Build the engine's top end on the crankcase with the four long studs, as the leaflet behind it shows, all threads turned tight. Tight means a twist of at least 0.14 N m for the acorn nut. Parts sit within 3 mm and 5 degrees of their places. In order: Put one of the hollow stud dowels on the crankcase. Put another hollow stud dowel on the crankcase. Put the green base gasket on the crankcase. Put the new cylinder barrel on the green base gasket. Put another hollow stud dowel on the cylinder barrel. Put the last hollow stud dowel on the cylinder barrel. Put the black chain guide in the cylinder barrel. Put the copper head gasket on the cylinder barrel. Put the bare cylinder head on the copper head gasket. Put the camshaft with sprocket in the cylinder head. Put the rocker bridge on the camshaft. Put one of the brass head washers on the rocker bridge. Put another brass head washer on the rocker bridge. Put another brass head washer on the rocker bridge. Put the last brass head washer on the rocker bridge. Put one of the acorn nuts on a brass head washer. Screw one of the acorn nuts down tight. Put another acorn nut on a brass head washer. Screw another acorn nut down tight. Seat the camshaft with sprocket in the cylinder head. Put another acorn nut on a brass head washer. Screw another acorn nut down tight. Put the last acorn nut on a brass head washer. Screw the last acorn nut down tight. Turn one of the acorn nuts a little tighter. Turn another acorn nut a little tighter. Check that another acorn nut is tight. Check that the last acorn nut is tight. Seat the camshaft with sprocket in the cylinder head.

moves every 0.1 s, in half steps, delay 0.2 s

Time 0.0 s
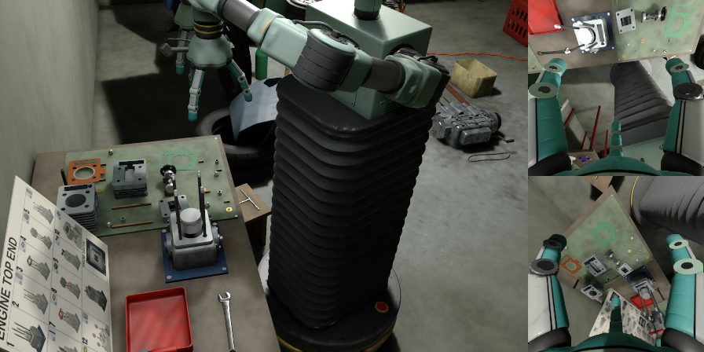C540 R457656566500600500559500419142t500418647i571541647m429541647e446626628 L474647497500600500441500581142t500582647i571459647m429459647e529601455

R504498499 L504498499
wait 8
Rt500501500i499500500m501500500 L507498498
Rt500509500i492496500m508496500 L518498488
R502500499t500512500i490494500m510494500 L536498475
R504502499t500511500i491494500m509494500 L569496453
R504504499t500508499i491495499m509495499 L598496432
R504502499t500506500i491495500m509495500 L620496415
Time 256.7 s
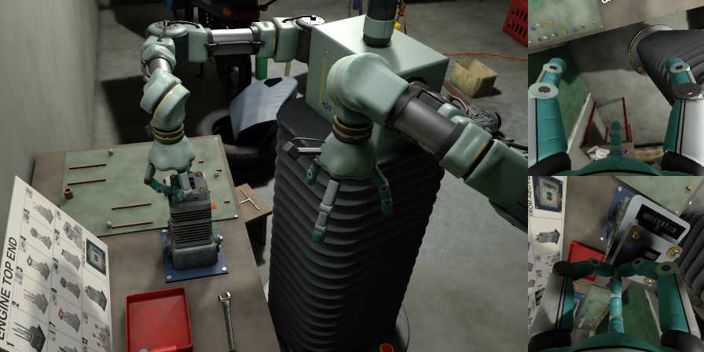C540 R456685460500600500600500502009t500488632i510507632m489506632e447631530 L536647410500600500448500586142t500582647i571459647m429459647e595610380

R501498504502638500500
R501498504500638500500
R501496504500636500500
R501498504500636500500
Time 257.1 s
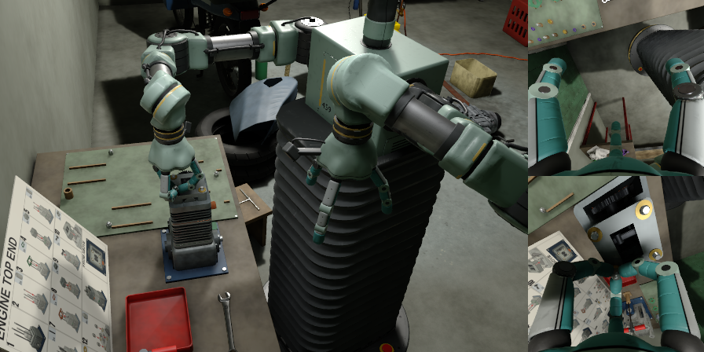C540 R456685460500600500566500425009t500488632i510507632m489506632e447636529 L536647410500600500449500586142t500582647i571459647m429459647e595611380

R501498504500632500500e507540485
R501498504500616500500
R501496504500592500500
R501498504500556500500
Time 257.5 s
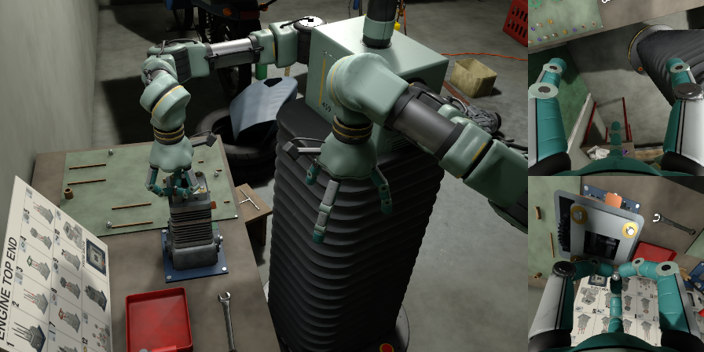C540 R456685460500600500488500401009t500488632i511507632m489506632e447642528 L536646410500600500448500586142t500582647i571459647m429459647e595610380

hold
hold
hold
R501496504500496500500t500504497i494495495m506496495
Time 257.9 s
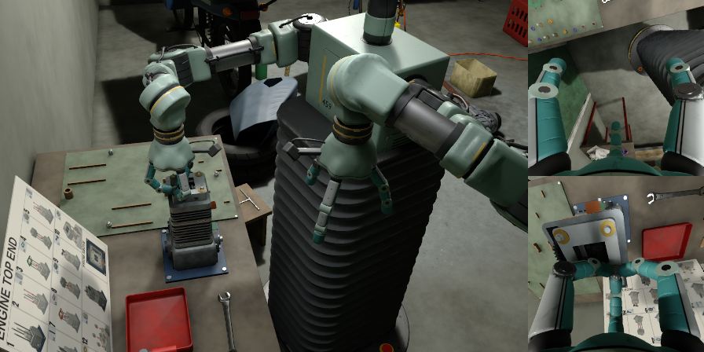C540 R456685460500600500456500410009t500488632i511506632m489506632e448646527 L536647410500600500448500586142t500582647i571459647m429459647e595610380

R501496504500492500500t500501499i498498498m502499498
R501494504500478500500t500499500i501500500m499500500
R501494504500460500500t500498500i502501500m498501500
R501490504500424500500t500497500i503502500m497502500
R501490504498390500500t500497500
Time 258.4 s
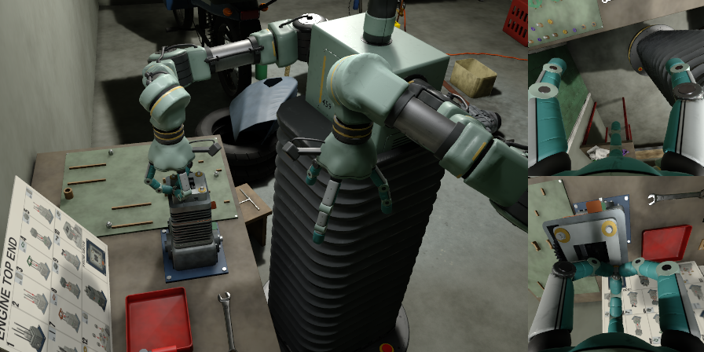C540 R456685460500600500461500408010t500487632i511507632m489506632e448645527 L536647410500600500448500586142t500582647i571459647m429459647e595610380

R502492502498368500500
R500494502498362500500t500498500m499501500
R500496502500360500500i501500500m499501500
R502496502500360500500
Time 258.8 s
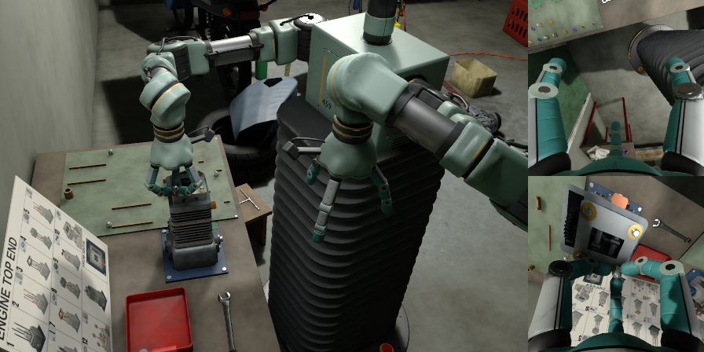C540 R456684460500600500520500402017t500484632i514509632m486508632e447640528 L536647410500600500449500586142t500582647i571459647m429459647e595610380

R502498502500360500500t500499501m499500501
R501498504500360500500e502476500
R501498504500360500500i501500501
R501498504498360500500
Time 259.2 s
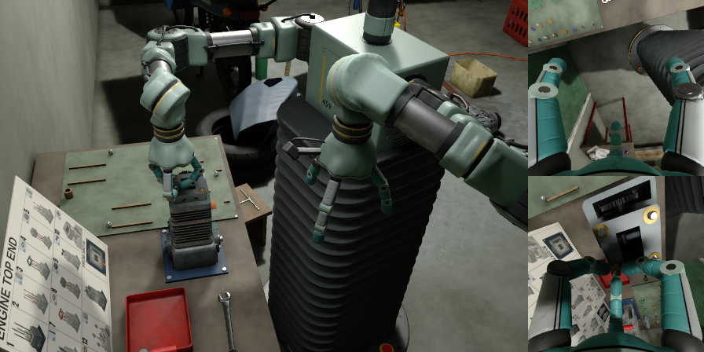C540 R456684460500600500588500453019t500483632i515509632m485509632e447633529 L536647410500600500448500586142t500582647i571459647m429459647e595610380

R502496502498360500500
R502496502500360500500
R502496502500360500500
R502496502500360500500
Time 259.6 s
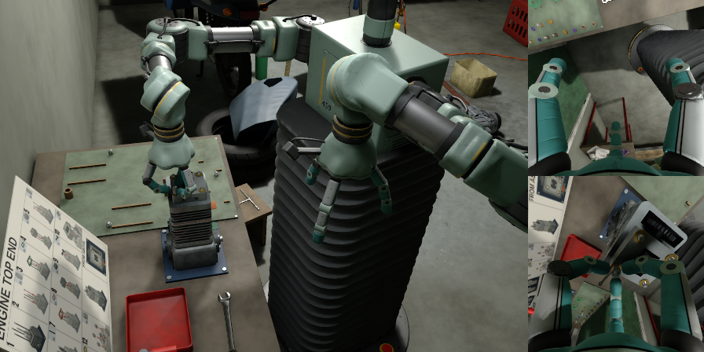C540 R456684460500600500592500538020t500482633i516509633m485509633e447628530 L536647410500600500449500586142t500582647i571459647m429459647e595610380

R501498504500360500500
R501498504500360500500
R501498504500360500500
R501498504500360498500
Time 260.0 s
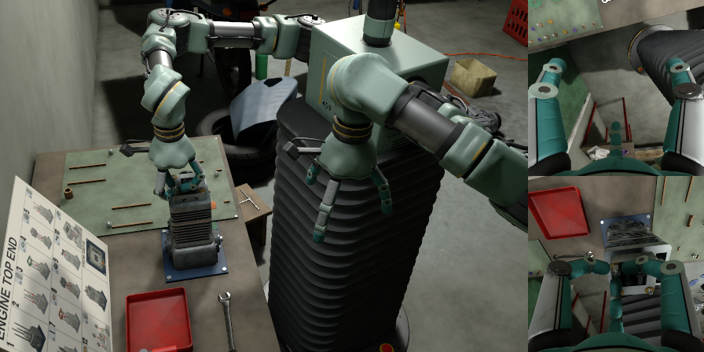C540 R456684460500600500529500596020t500482633i516509633m485509633e448623530 L536647410500600500449500586142t500582647i571459647m429459647e595610380

R501498504500360498500
R502498502500360498500
R500498502498360500500e501492496
R499500504498364500500
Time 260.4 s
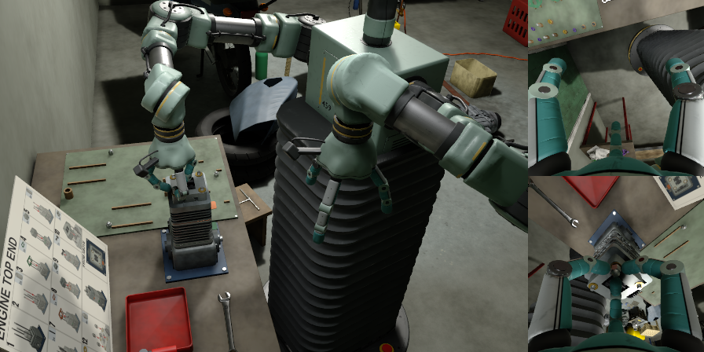C540 R456684460500600501445499583020t500482633i516509633m485509633e449618530 L536647410500600500448500586142t500582647i571459647m429459647e595610380

R499504504498386500500
R501506504500414500500
R502504502500450500500
hold
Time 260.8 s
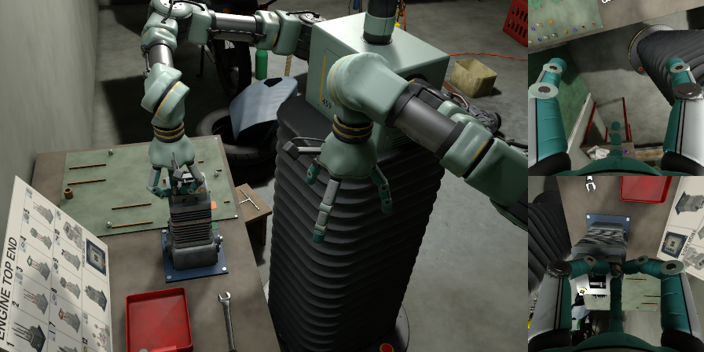C540 R456685460500600500401500515020t500482633i516509633m485509633e449616530 L536647410500600500449500586142t500582647i571459647m429459647e595610379

R502498502500494500500
hold
hold
R501498504500506500500t500505500i496498500m504498500
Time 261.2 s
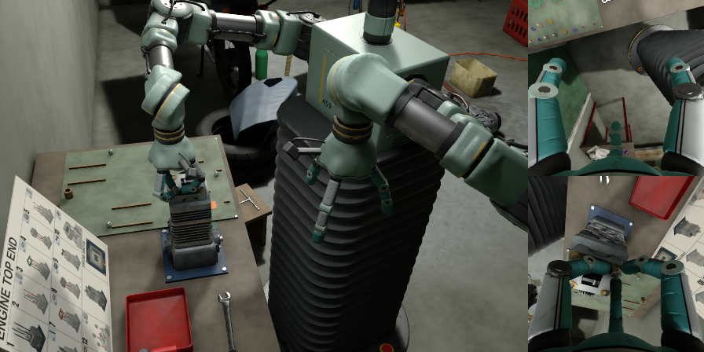C540 R456685460500600500400500493020t500482633i516509633m485509633e449616529 L536647410500600500449500586142t500582647i571459647m429459647e595610379

R499498504500514500500i495498500m505498500
R500498502500534500500t500505500i495498500m505497500
R500498502498556500500t500505500i495497500m505497500
R502498502500588500500t500500499i500500499m505497499
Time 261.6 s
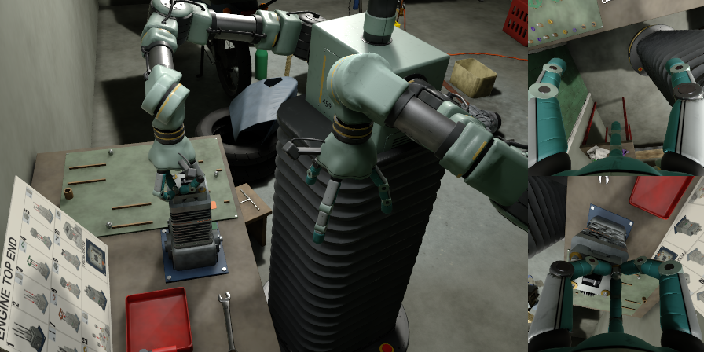C540 R456686460500600500400500496014t500485633i513507633m487508633e449616529 L536647410500600500448500586142t500582647i571459647m429459647e595610380

R501498504500612500500t500502498i496498497m504498497
R500498502500628500500t500505496i493496494m507496494
R500498502500634502500t500508495i489494492m509494492
R500498502500638502500e496524497
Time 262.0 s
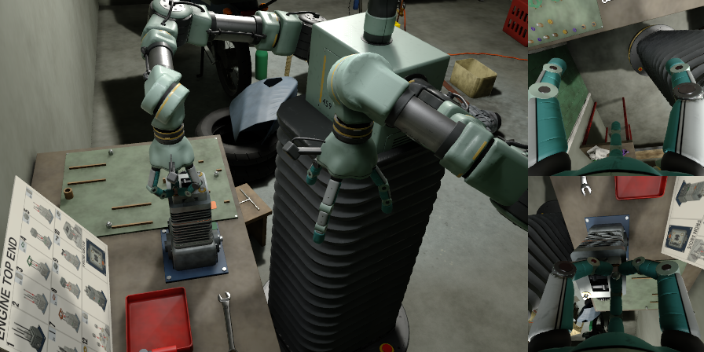C540 R456685460500600500410500543011t500486633i512507633m490506634e449618530 L536647410500600500449500586142t500582647i571459647m429459647e595610380

R502496502500638500500
R500496502500638500500i491495494
R500496502500636500500
R500496502500636502500
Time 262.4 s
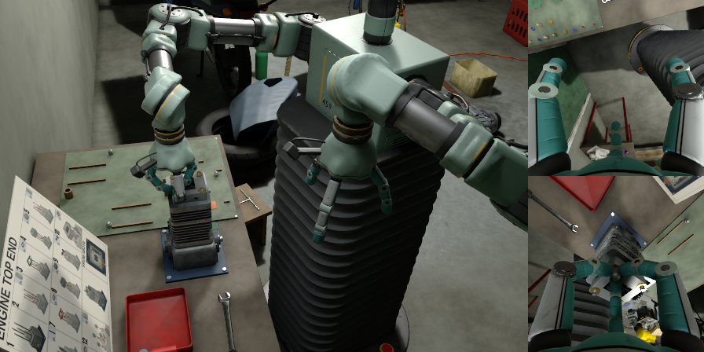C540 R456686460500600500473500596008t500487632i510506632m490505632e448621530 L536647410500600500448500586142t500582647i571459647m429459647e595610380

R499496504500636502500e496530497
R499496504500636500500
R499496504500636500500
R499496504500638500500
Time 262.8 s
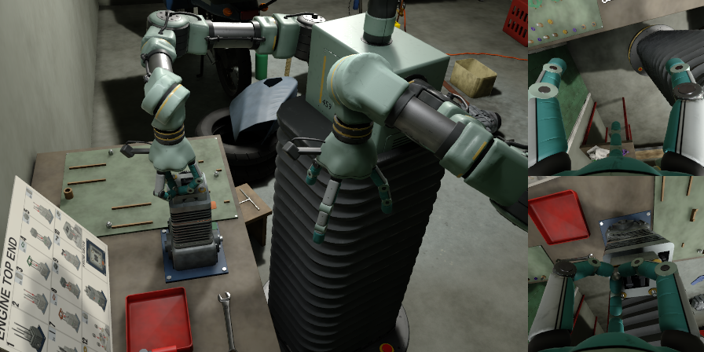C540 R456686460500600500555500583008t500488632i510506632m490506633e447625530 L536647410500600500448500586142t500582647i571459647m429459647e595610380

R499496504500638500500
R499498504500636500500
R499498504500636500500
R499498504500636500500i492494493m510495492e501536492 Le496500499
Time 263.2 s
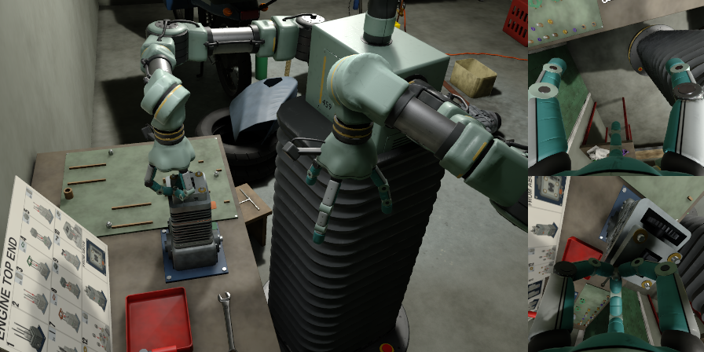C540 R456686460500600500599500512008t500488632i510506632m490506633e447631530 L536647410500600500448500586142t500582647i571459647m429459647e595610380

R499496504500638500500
R501496504500636500500
R501498504500636500500
R501496504500636500500
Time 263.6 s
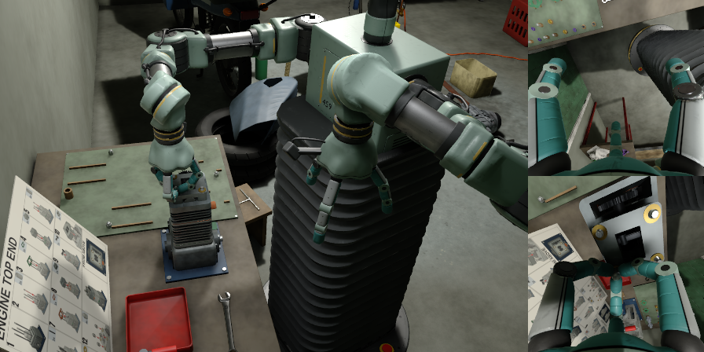C540 R456686460500600500574500433008t500488632i511506633m490506632e447636529 L536647410500600500449500586142t500582647i571459647m429459647e595610380

R501496504500634500500
R501496504500616500500
R501496504500592500500
R501496504500556500500
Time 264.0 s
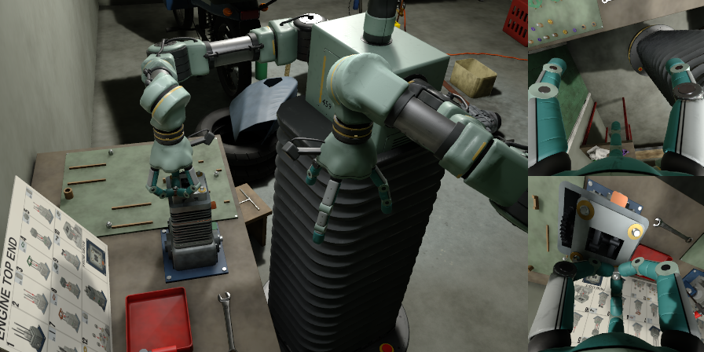C540 R456686460500600500498500400008t500488632i511506632m490506632e447642528 L536647410500600500449500586142t500582647i571459647m429459647e595610380

hold
hold
hold
R501496504500496500500t500504497i493496495m507495495
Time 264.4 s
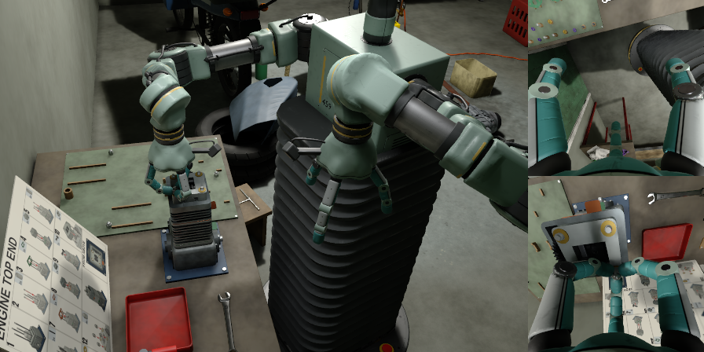C540 R456686460500600500457500410008t500488632i511506632m490506632e448645528 L536647410500600500449500586142t500582647i571459647m429459647e595610380

R501496504500492500500t500501499i497498498m502498498
R501494504500480500500t500499500i501500500m499500500
R501492504500462500500t500498500i502501500m498501500
R501490504500424500500t500497500i503501500m498502500e500486498
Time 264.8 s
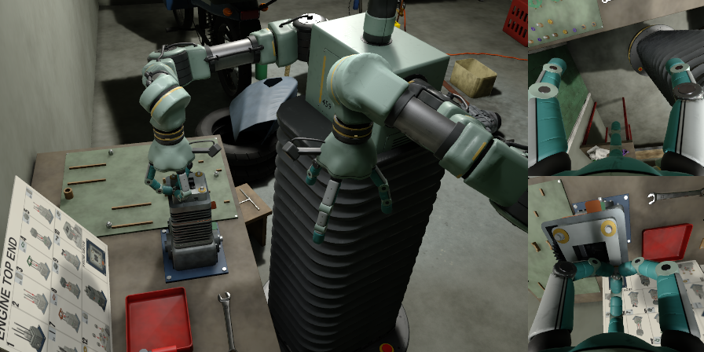C540 R456686460500600500458500409009t500488632i511506632m490506632e448645528 L536647410500600500449500586142t500582647i571459647m429459647e595610380

R502490502500390500500t500496499i503502499m497502499e498476500
R502492502498368500500t500497500
R500498502500362500500i501501500
R500494502500362500500
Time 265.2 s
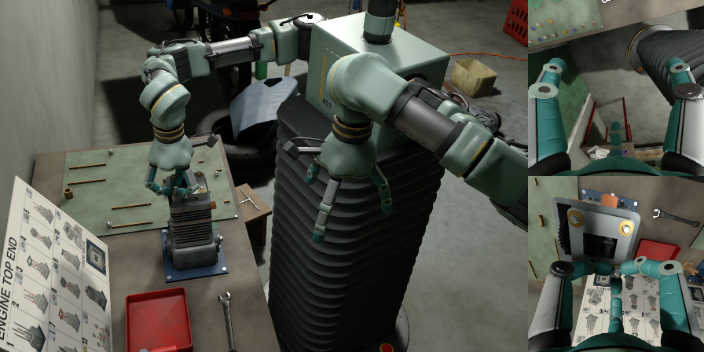C540 R456684460500600500499500400015t500484632i514508633m487508632e447642528 L536646410500600500449500586142t500582647i571459647m429459647e595609379

R502496502500360500500t500499500m499500500
R502498502498360500500m499500501
R502498502498360500500
R501498504500360500500
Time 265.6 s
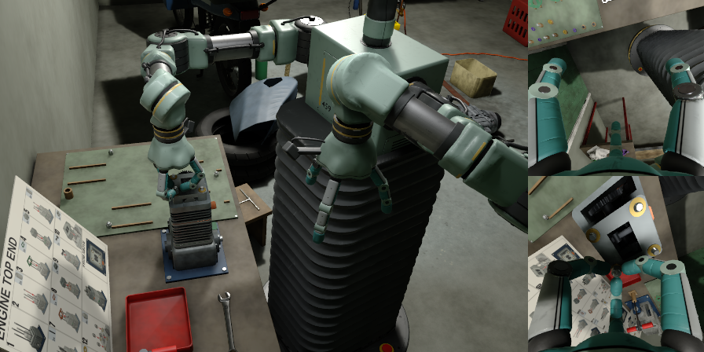C540 R456684460500600500576500435019t500483632i515509632m486509632e447635529 L536646410500600500449500586142t500582647i571459647m429459647e595610380

R501498504500360500500
R502496502500360500500
R502496502500360500500
R502496502500360500500
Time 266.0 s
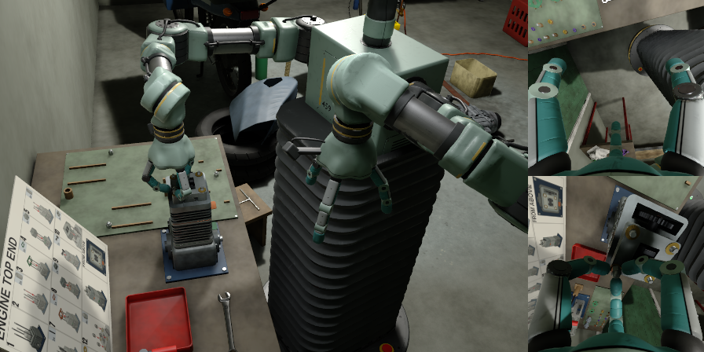C540 R456685460500600500599500517020t500482632i515509632m485509633e447629530 L536647410500600500449500586142t500582647i571459647m429459647e595610380

R501498504500360500500
R501498504500360500500e500488498
R501498504498360500500
R501498504500360500500
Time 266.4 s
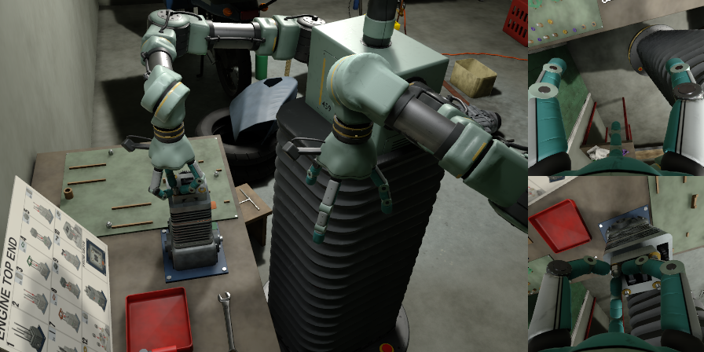C540 R456684460500600500549500587020t500482632i515509632m485509633e448623530 L536647410500600500449500586142t500582647i571459647m429459647e595610380

R499500504500360500500
R502496502500358500500
R502496502500360498500
R502498502500360500500
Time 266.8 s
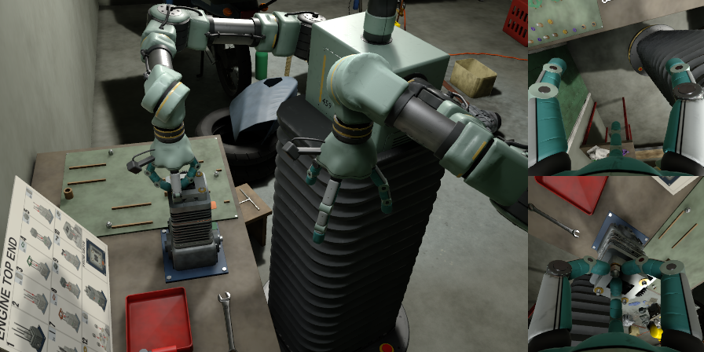C540 R456685460500600500464500593020t500482632i515509632m485509633e448620530 L536647410500600500449500586142t500582647i571459647m429459647e595610379

R499502504500364500500
R499504504498384500500
R501504504500414498500
R501502504500450500500
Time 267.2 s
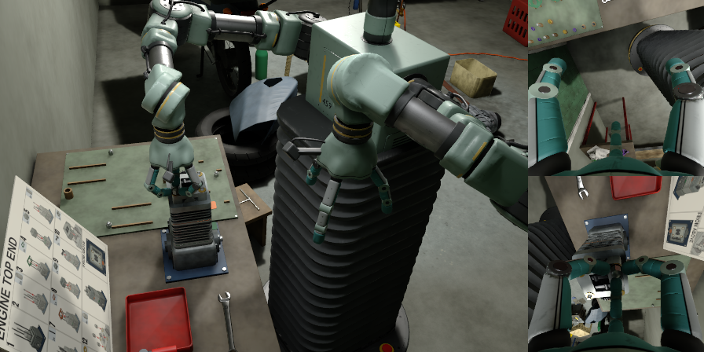C540 R456685460500600500405499532020t500482632i515509632m485509633e449616529 L536647410500600500448500586142t500582647i571459647m429459647e595610379

R502500502
hold
hold
R502498502500506500500t500504500i496498500m504498500
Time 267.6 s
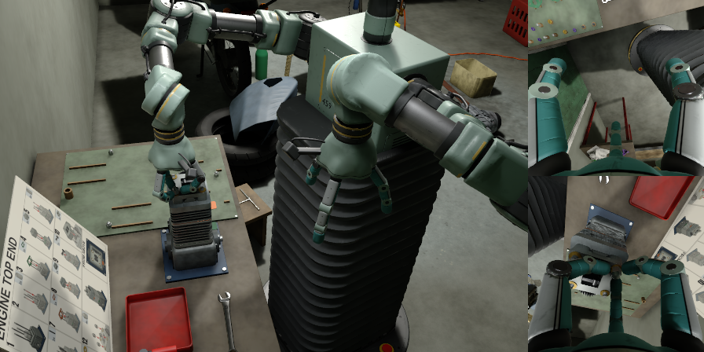C540 R456686460500600500400500492020t500482632i515509632m485509633e449616529 L536647410500600500449500586142t500582647i571459647m429459647e595610379

R502496502500514500500t500505500m504497500
R500496502500534500500i496498500m504497500
R499498504500556500500t500504501i496498500m505497500
R499498504498588500500t500499500i499500499m501499499
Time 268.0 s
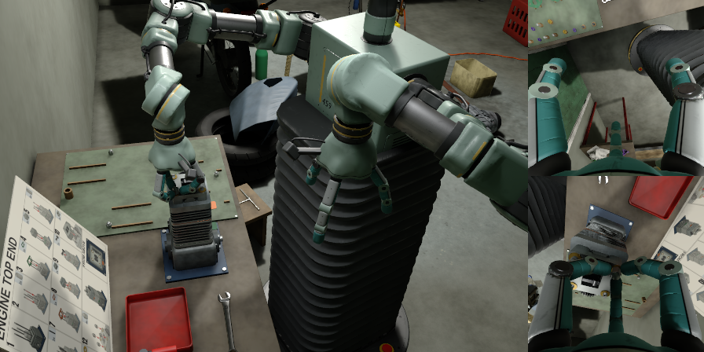C540 R456686460500600500400500496014t500485632i513508633m487508633e449616529 L536647410500600500449500586142t500582647i571459647m429459647e595610379

R501498504498614500500t500502498i496498497m504497496e494526501
R502498502500630500500t500505495i492496494m508496493
R502498502500636500500t500508495i490495493m510495493
R502496502500638500500t500507496i491495494m509495494
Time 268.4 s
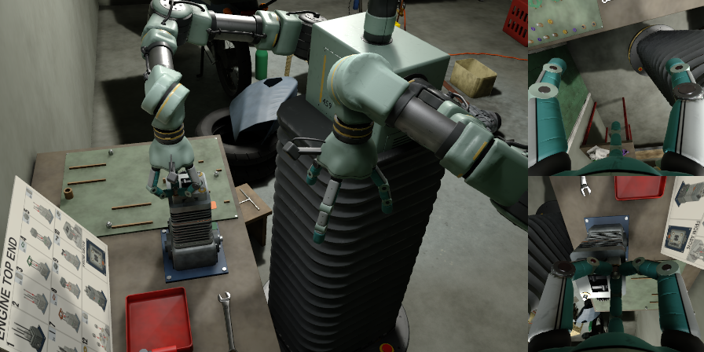C540 R456686460500600500410500543011t500486633i512507633m489506633e449618530 L536647410500600500448500586142t500582647i571459647m429459647e595610379

R502496502500638500500
R500496502500638500500i493495494
R500496502500638500500
R500496502500638502500i493494494
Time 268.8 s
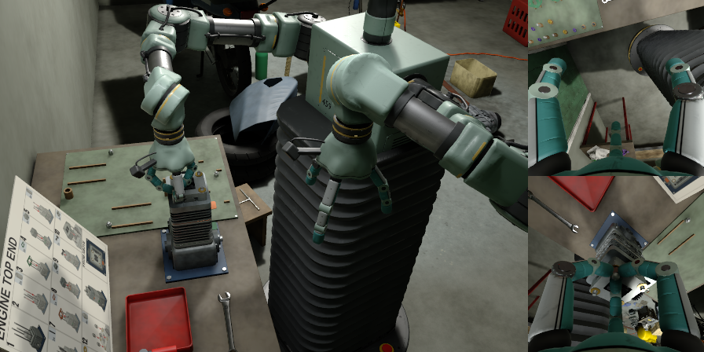C540 R456686460500600500474500597009t500487632i510507632m489506632e448622530 L536647410500600500449500586142t500582647i571459647m429459647e595610379

R499496504500638502500
R499496504500638500500e497532495
R499496504500638500500
R499496504500638500500
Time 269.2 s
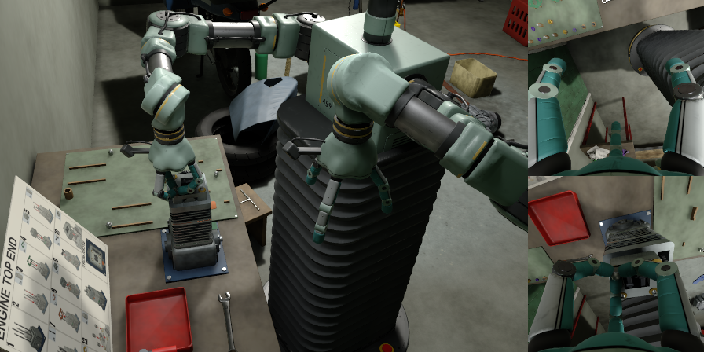C540 R456686460500600500557500582009t500488632i510506632m489506632e447625530 L536647410500600500448500586142t500582647i571459647m429459647e595610379

R499496504500638500500
R499496504500638500500
R499496504500638500500
R499496504500638500500
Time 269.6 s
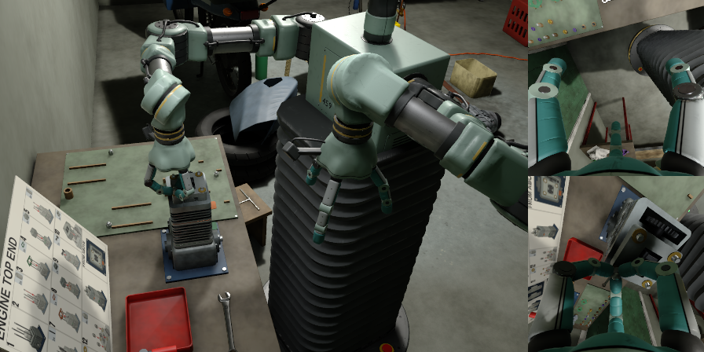C540 R456686460500600500599500510009t500488632i510506632m489506632e447631530 L536647410500600500449500586142t500582647i571459647m429459647e595610379

R499496504500634500500
R499496504500618500500
R499496504500592500500
R499496504500556500500
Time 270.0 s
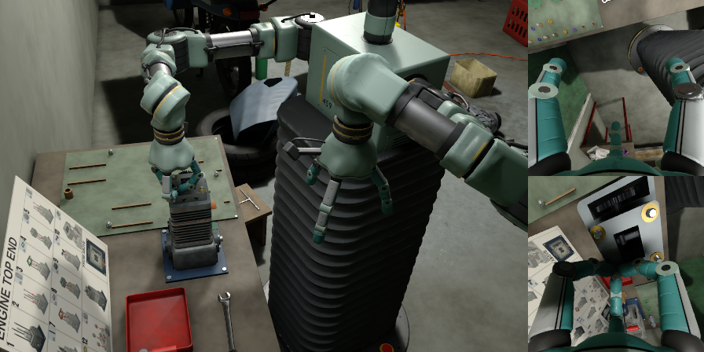C540 R456686460500600500572500431009t500488632i511507632m490506632e447636529 L536647410500600500448500586142t500582647i571459647m429459647e595610379

hold
hold
hold
R501496504500496500500t500504498i494496496m506495495
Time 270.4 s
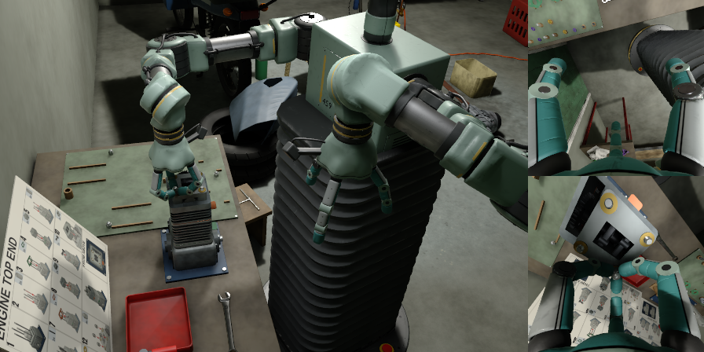C540 R456686460500600500537500407009t500488632i511506632m490507632e447639529 L536647410500600500449500586142t500582647i571459647m429459647e595610379

R501494504500492500500t500501499i498498498m502498498
R501494504500480500500t500499500i501500500m499500500
R501492504500462500500t500498500i502501500m498501500e501494496
R501490504500430500500t500497500i503502500m497502500
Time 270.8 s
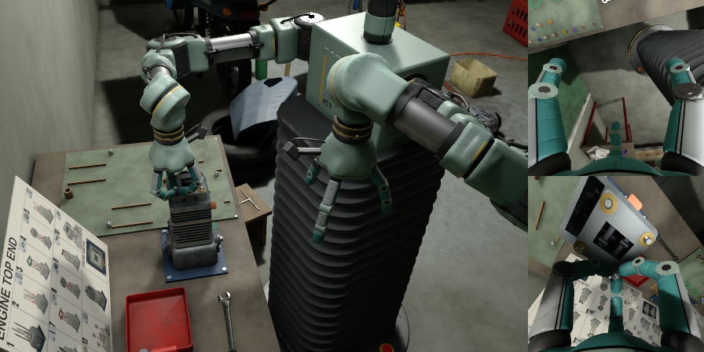C540 R456686460500600500538500407009t500488632i511506632m490506632e447639529 L536647410500600500449500586142t500582647i571459647m429459647e595610379

R501490504500400500500t500496500
R502490502500382500500m498502500
R502494502500376500500m498501500
R502498502500374500500
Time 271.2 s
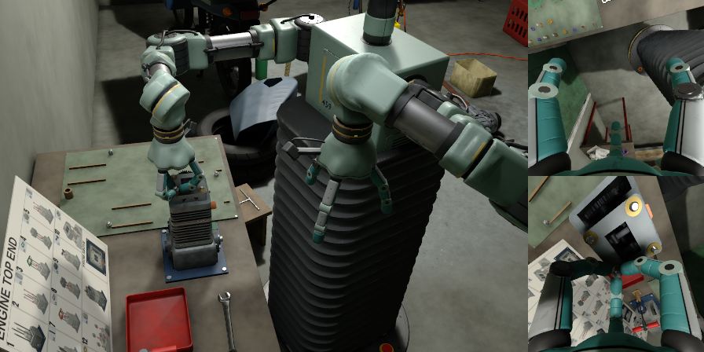C540 R456685460500600500570500428016t500484632i514508632m487508633e447636529 L536647410500600500449500586142t500582647i571459647m429459647e595610380

R502498502498374500500i501500500
R502498502498374500500m499500500
R501496504500374500500
R501498504500374500500
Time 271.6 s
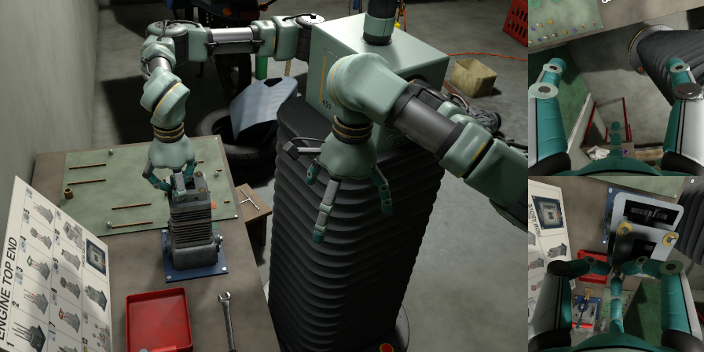C540 R456684460500600500600500499019t500483632i515509632m485509633e447630530 L536647410500600500449500586142t500582647i571459647m429459647e595610380

R502496502500376500500e503486496
R502498502500376500500
R502498502500374500500
R501500504500374500500t500499501
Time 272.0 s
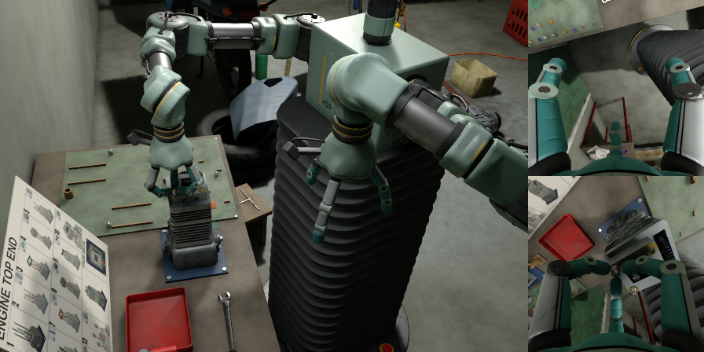C540 R456684460500600500571500570020t500483632i516509632m485509633e447625530 L536647410500600500449500586142t500582647i571459647m429459647e595610380

R501502504500378500500
R501502504500396500500
R502504502498418498500
R500502502498452498500
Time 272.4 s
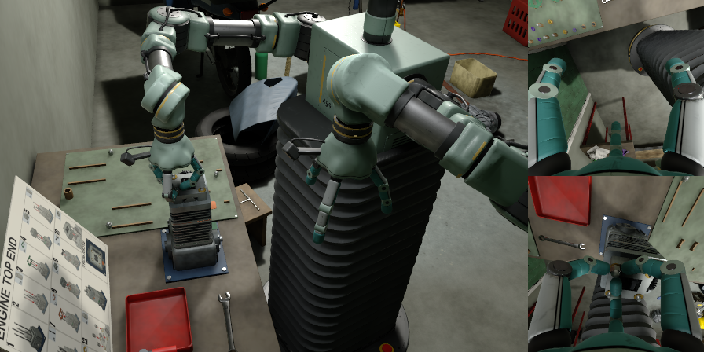C540 R456685460500600500500500600020t500482633i516509632m484509633e448622530 L536647410500600500449500586142t500582647i571459647m429459647e595610379

R500500502500478500500
R499498504
hold
hold
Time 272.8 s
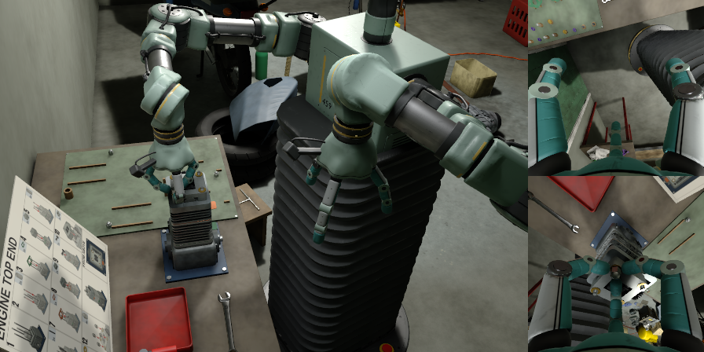C540 R456686460500600500464500593020t500482633i516509632m484509633e448621530 L536647410500600500448500586142t500582647i571459647m429459647e595610379

Rt500505500i496498500m505497500
hold
Rt500505500i496498500
Rt500500499i496498500m505497500
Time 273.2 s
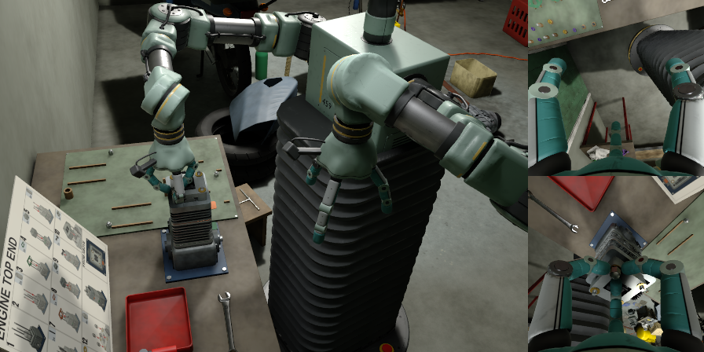C540 R456686460500600500463500593016t500484633i514508633m486508633e448620530 L536647410500600500449500586142t500582647i571459647m429459647e595610379

Rt500499499i496498500m500500499
Rt500500499i499500500m501499499
Rt500511493i487493489m514492488
Rt500519486i479488478m523486477
R502498502500512500500t500520485i477487476m524486475
